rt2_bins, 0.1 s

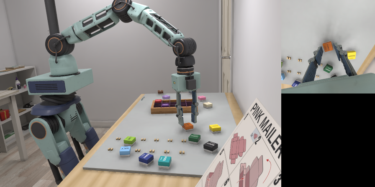R 635 -138 58, 1 0 -100, 86 52 1, 44. Base. Camera 706 -1052 401, -26 93 -24, 97 25 -8

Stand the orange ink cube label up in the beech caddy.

0 128 128 126 128 128 128 174 128 128 128
